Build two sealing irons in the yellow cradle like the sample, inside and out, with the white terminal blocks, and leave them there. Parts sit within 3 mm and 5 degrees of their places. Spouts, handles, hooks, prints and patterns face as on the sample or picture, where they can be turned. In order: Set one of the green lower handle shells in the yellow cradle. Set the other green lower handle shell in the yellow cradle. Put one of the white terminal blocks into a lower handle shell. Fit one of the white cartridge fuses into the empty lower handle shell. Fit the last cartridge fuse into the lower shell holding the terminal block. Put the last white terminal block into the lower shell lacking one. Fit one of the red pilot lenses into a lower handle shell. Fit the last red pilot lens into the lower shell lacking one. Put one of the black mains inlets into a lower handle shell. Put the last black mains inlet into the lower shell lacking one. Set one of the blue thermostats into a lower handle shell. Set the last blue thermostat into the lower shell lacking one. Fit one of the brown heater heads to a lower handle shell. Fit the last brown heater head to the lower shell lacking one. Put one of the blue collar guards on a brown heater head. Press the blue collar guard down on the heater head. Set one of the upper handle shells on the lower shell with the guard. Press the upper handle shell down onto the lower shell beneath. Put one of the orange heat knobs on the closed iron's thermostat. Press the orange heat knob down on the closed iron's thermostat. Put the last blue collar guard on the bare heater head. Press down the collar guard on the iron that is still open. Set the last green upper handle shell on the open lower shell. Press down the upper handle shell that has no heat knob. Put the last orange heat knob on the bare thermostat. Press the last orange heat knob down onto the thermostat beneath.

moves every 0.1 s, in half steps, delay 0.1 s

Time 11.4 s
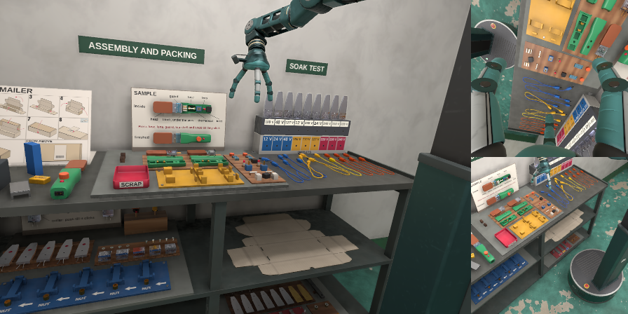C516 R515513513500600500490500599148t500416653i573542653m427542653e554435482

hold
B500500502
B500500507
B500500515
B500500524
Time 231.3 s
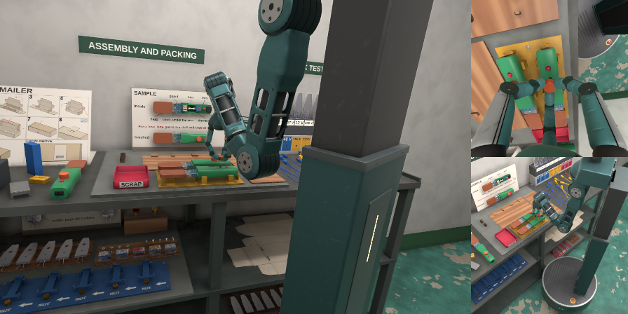C516 R491563482500600501464500407016t500483652i514508651m487507651e518548426

hold
Ri478486486m520488488
Ri478486486
R500500500i479486486m520488488
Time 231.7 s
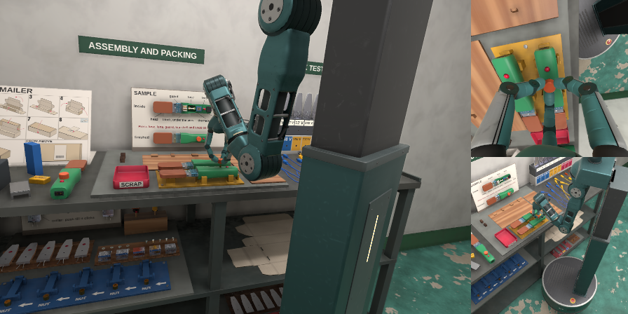C516 R491564482500600500464500407016t500483652i514508651m487507651e518548426

R499504502499500497500i479486486m519488487
R499508502500500496500i479486487m519489488
R500510500t500516492i480486487
R500512500i480487487m518489489
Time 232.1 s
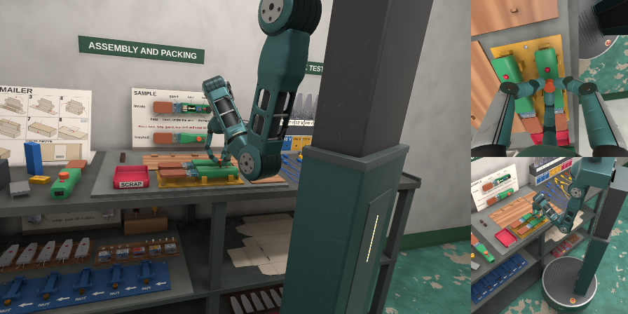C516 R491565482502600500464501407016t500483652i515508652m487507651e518548426

R500512500i480487487
R500510500i480487487m518489489
R500508500i481487487m518489489
Rt500515492i481487487m517489489
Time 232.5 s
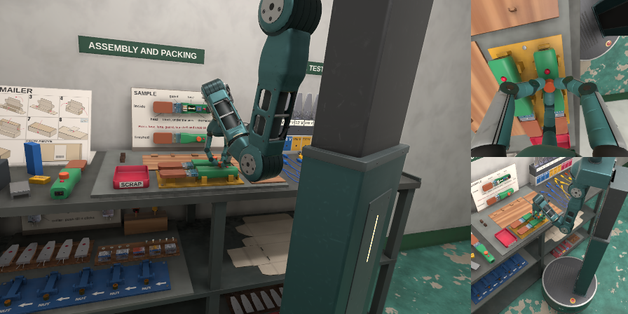C516 R491567482502600500463501407016t500483652i515508652m487507651e518548425

Ri481487487
Ri481487487m518489489
Rt500510495i487491492m512493493
Rt500502499i497498499m503498499
Rt500499500i501500500m499500500
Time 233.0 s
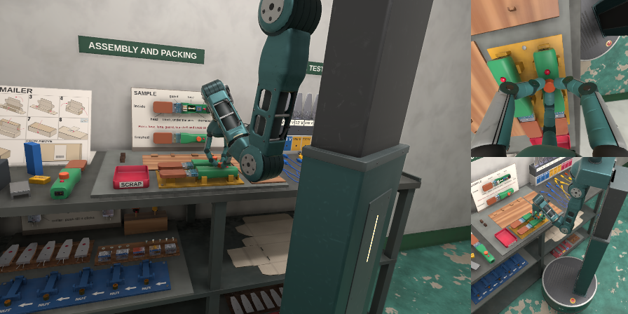C516 R491568482502600500464501407016t500483652i515508651m487508651e519548425

Rt500499500i501501500m499501500
Rt500498500i501501500m499501500
Rt500498500i502501500m498501500
Rt500497500m498501500
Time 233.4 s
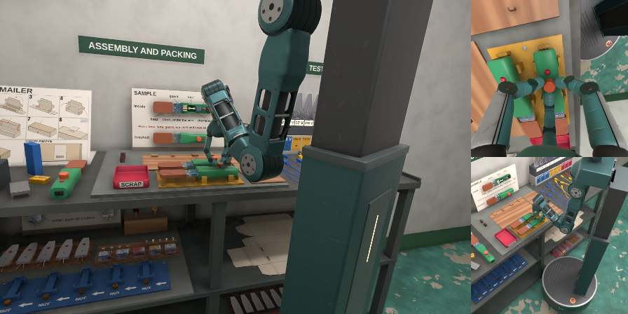C516 R491568482502600500463501407021t500480652i517510652m485509652e519548425

Rt500499500
Rt500499500i502501500m497502500
Rt500499500m497502500
R500496500
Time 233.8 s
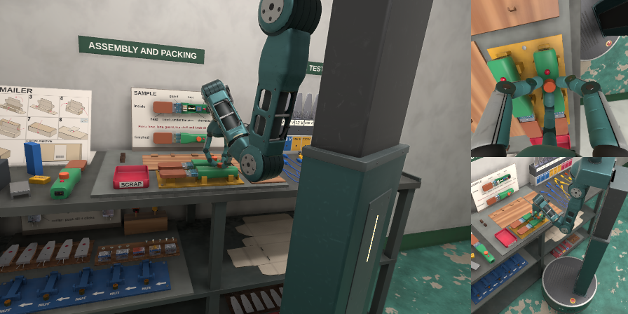C516 R491568482502600500463501407026t500478652i519511652m482510652e519548425

R500486500
R498476495
R494478484t500499500i501500500
R489486475
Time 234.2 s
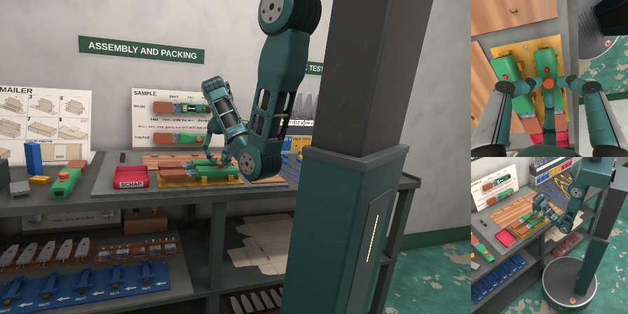C516 R491564481502600500463501407029t500477652i520511652m480511652e517548426

R492496474m499500500
R493504481
R498510490
R499516497
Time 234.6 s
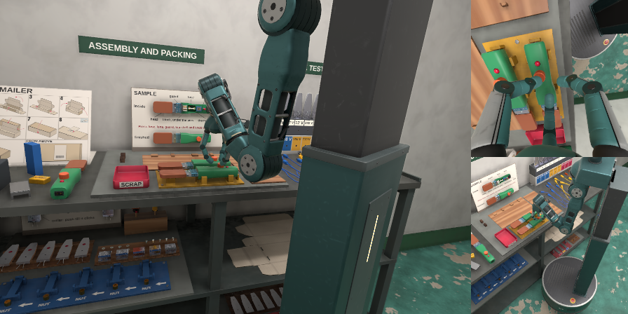C516 R489564477502600500463501407030t500477652i520512652m480512652e518548425

R501520503
R501524503t500499501
R499528502
R500530500
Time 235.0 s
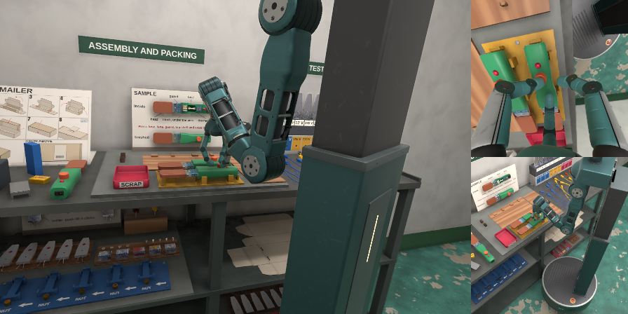C516 R490566478501600502463502407028t500481649i520512652m480512652e519548423

Rt500494504
R498522495t500491506
R497510492t500489507
R497498492t500488507
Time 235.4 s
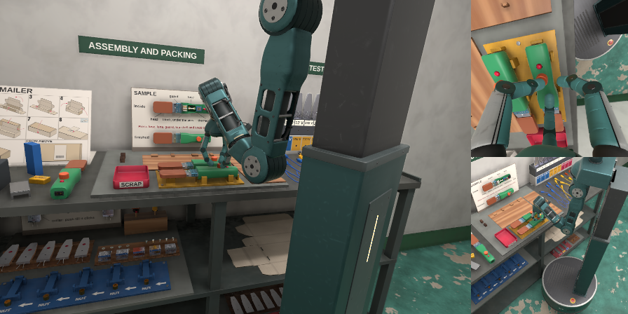C516 R490566478502600503463503407027t500482649i520512652m480512652e520548423

R498490495t500489506
R499482497t500491504
R500482500
R500488500t500504498
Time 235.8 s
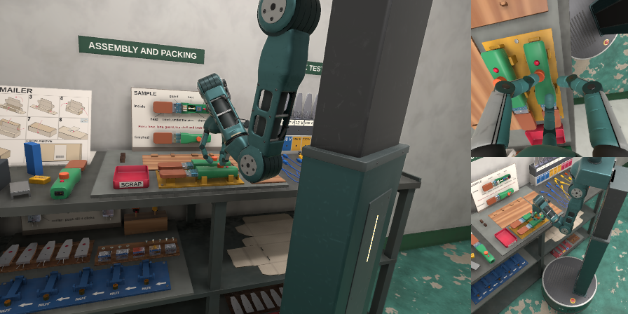C516 R489563477502600500464501407035t500470656i520512652m480512652e517548425

R500494500t500506496
Rt500506497
hold
hold
R499490506502498501500t500496500i504502500m496502500
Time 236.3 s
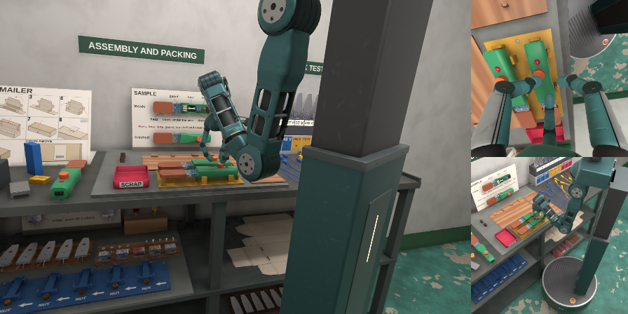C516 R489562477502600500463501407031t500476653i520512652m480512652e517548426

R495478515506496501500t500490500i509505500m491505500
R482464536508496501500t500486500i513507500m487507500
R466458555510496502500t500484499i515509500m485509500
R453462571506496501500t500485500i514508500m486508500
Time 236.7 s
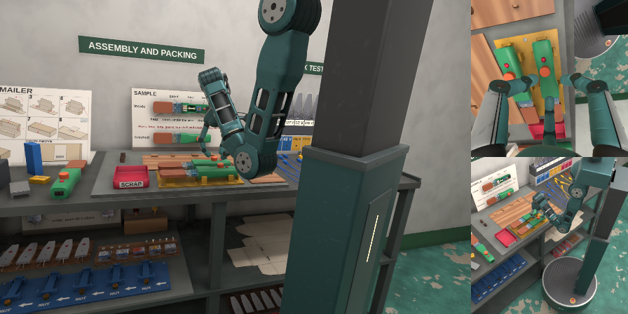C516 R488558481501600504465504406048t500467653i528516652m472516652e514547429

R446472576501496498500t500490500
R445484567494500499500
R451492555489502500500
R463494538492502499500
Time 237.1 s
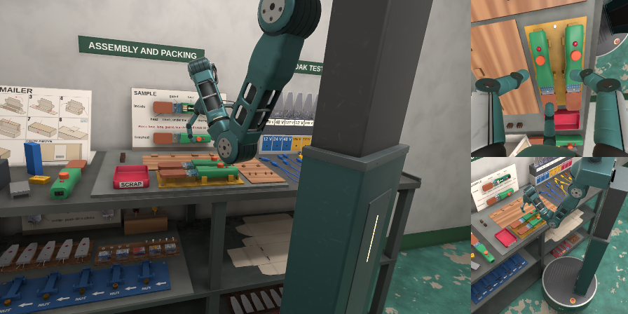C516 R476551497501600503467503406079t500452653i541524652m459524652e499540446

R479496523496502500500
R491498511
hold
hold
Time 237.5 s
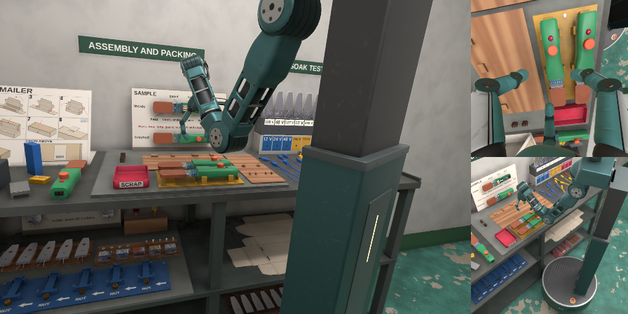C516 R471551501502600499466500406079t500452653i541524652m459524652e497538449

hold
hold
hold
hold
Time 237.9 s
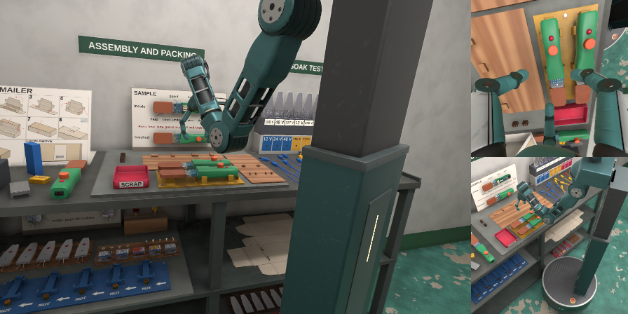C516 R472551501502600499466500406079t500452653i541524652m459524652e497538449

hold
hold
hold
hold
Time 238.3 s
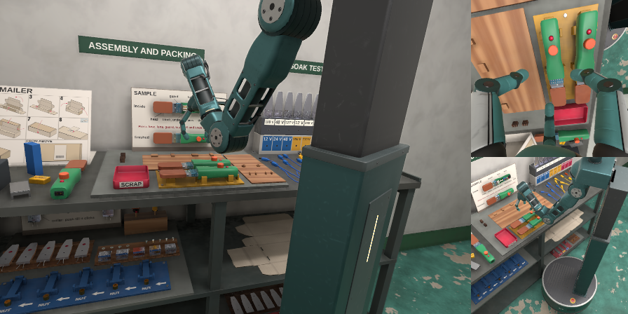C516 R472551501502600499466500406079t500452653i541524652m459524652e497538449

hold
hold
hold
hold
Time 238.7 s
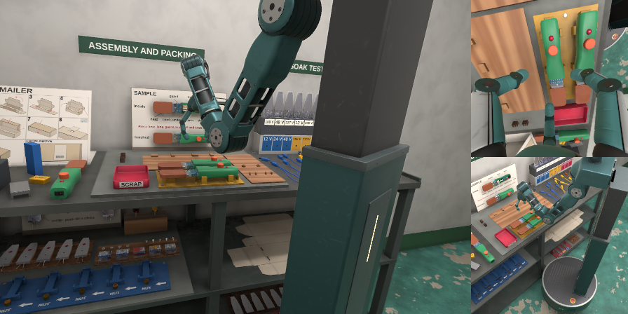C516 R472551501502600499466500406079t500452653i541524652m459524652e497538449

done
